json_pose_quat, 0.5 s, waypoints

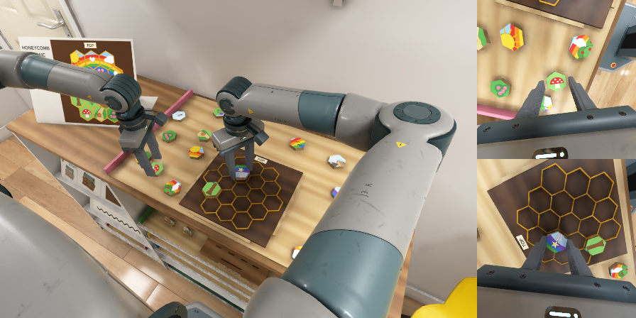R 543 22 48, 0 0 -100, -86 51 0, 45. L 444 270 44, 1 -1 -100, -92 -39 0, 56. Base. Camera 120 -238 674, 55 35 -76, 49 -87 -4
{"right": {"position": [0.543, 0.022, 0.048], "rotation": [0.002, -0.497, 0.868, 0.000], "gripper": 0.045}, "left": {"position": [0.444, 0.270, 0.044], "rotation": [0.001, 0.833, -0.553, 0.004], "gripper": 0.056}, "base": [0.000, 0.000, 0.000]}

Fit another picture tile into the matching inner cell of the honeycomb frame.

{"right": {"position": [0.543, 0.023, 0.034], "rotation": [0.001, -0.497, 0.868, 0.000], "gripper": 0.035}, "left": {"position": [0.444, 0.270, 0.029], "rotation": [0.001, 0.830, -0.557, 0.000]}}
